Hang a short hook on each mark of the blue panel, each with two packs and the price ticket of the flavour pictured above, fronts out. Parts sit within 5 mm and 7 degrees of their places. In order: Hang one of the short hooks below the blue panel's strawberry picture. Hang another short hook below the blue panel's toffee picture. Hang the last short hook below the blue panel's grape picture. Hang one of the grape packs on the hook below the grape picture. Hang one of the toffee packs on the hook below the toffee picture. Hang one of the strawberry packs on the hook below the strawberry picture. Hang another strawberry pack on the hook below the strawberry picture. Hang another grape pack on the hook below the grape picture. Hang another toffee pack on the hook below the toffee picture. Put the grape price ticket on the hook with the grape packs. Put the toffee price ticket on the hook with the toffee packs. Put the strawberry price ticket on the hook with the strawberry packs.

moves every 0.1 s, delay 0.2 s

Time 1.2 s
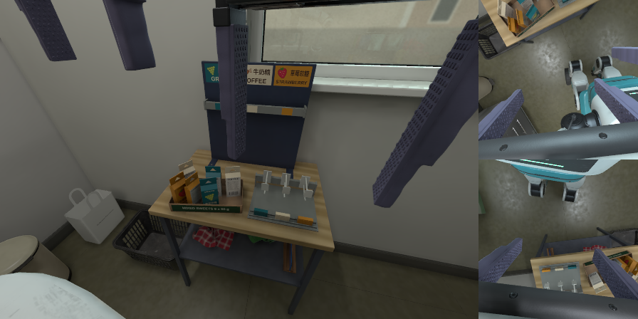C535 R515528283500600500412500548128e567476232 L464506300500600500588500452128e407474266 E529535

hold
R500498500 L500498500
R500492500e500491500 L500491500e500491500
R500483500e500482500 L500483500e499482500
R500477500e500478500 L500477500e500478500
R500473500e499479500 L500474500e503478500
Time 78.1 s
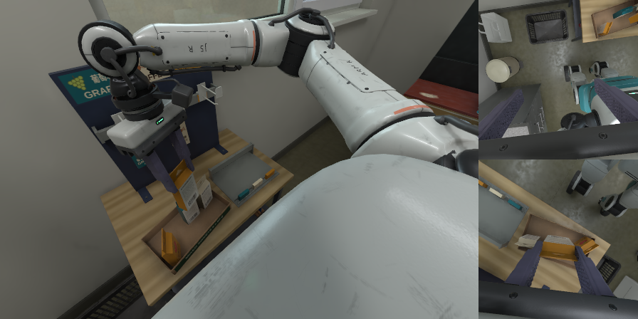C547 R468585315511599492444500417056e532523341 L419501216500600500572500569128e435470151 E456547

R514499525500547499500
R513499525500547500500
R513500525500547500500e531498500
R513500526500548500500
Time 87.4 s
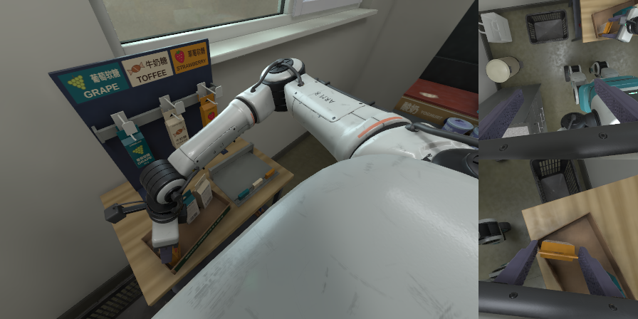C547 R450630290475596492471500596073e523542340 L419500216500600500572500569128e435469152 E456547

R500499500500500500497
R500499500500500500496
R500500500
hold
hold
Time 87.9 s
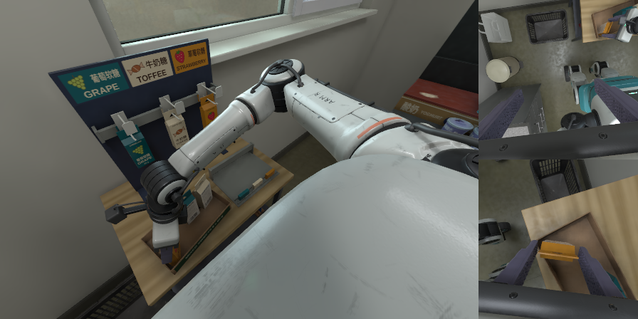C547 R450630290475596492471500596073e523542340 L419500216500600500572500569128e435469152 E456547

R500500500500500500497
hold
R500500500500500500497
hold
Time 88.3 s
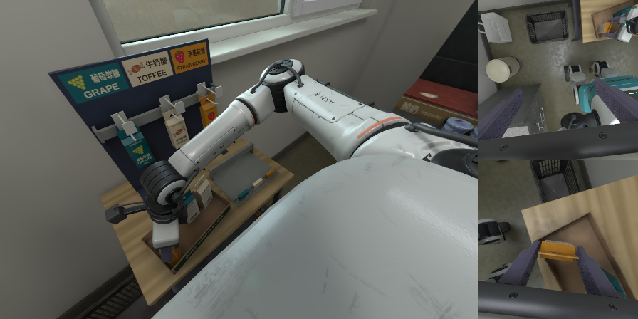C547 R450630290475596492471500596066e523542340 L419500216500600500572500569128e435469152 E456547

R500500500500500500497
hold
R500500500500500500497
hold
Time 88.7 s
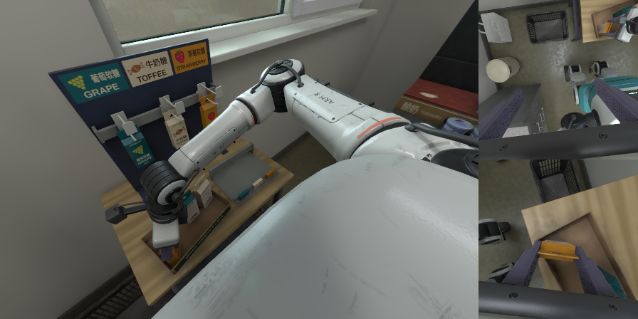C547 R450630290475596492471500596060e523542340 L419500216500600500572500569128e435469152 E456547

R500500500500500500497
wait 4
R501492500e499490500
R501484500e499486500
R500479499e500487500
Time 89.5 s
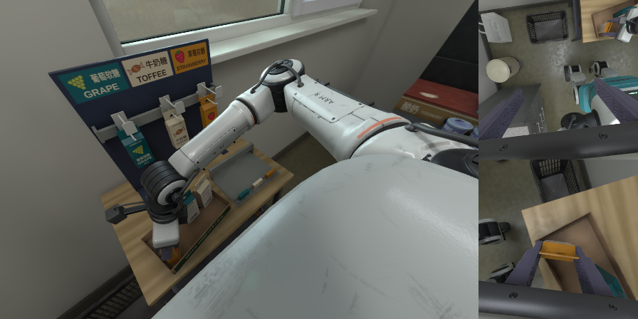C547 R450630290475597492471500596056e523540340 L419501216500600500572500569128e435469151 E456547

R500478499e501489501
R500474500e502486500
R500471500501500499500e501485500
R500462500e503479500
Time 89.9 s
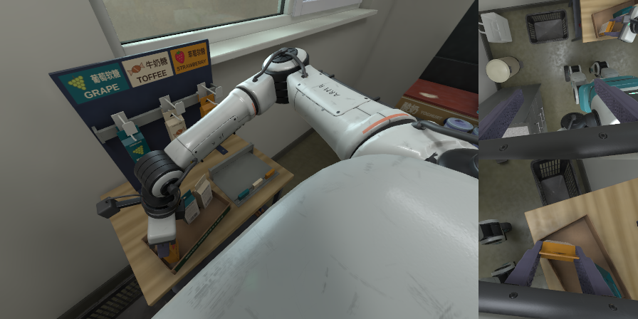C547 R451621290475597492471500596056e524535340 L419501216500600500572500569128e435469151 E456547

R500454500500499500500
R500452500
R500456501
R503461507500503500500
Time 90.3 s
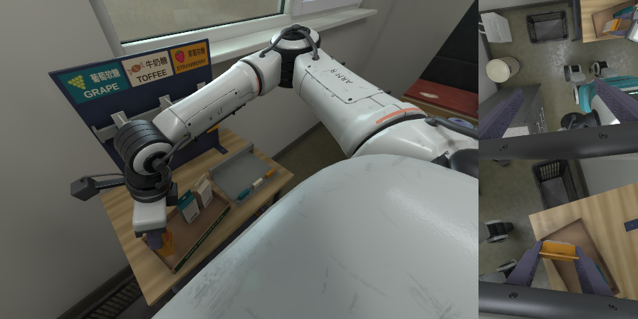C547 R451602290475597493470499595056e527525340 L419500216500600500572500569128e435469152 E456547

R508466515500507500500
R517479529500512500500
R524492542500517500500e541498506
R529498551500521500500e549501505
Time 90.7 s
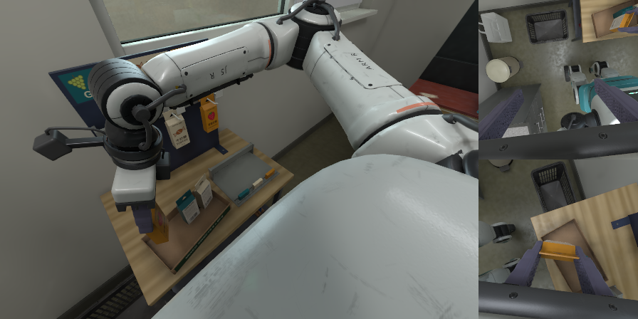C547 R453586295474597495477499597056e535519341 L419500216500600500572500569128e435469152 E456547

R531499554500522500500e550505502
R532500555500522499500e547507499
R533500556500523499500e544507496
R533499556500523500500e540506493
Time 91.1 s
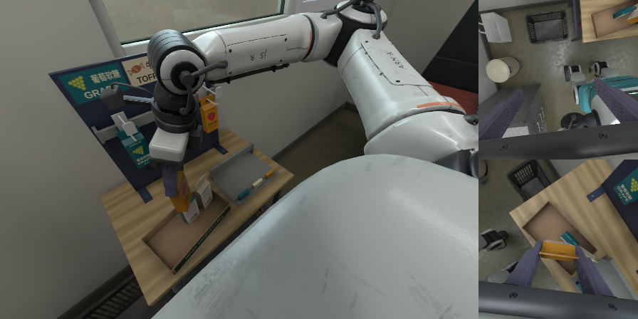C547 R466586317474596502508500600056e556521342 L419501216500600500572500569128e435470151 E456547

R533499556501523500500
R532499555501523499500
R532499555501522499500
R532499554501522500500
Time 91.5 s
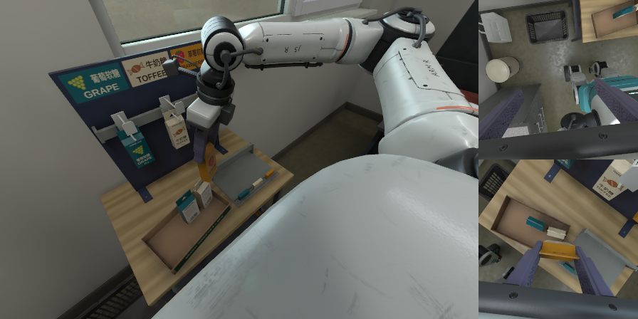C547 R480585341476596511541500591056e573524339 L419501216500600500572500569128e435469151 E456547

R529499552500521500500
R516499548500516500500
R503499543501511499500
R492500532501506499500e484494506
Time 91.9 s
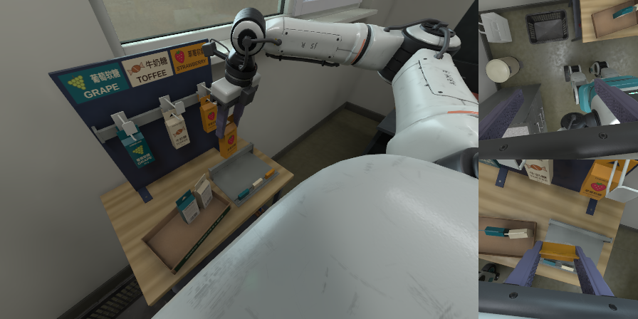C547 R493585364480597517568501574056e579527337 L419501216500600500572500569128e435470152 E456547

R488500519
R491499509
R497499502501500500500
hold
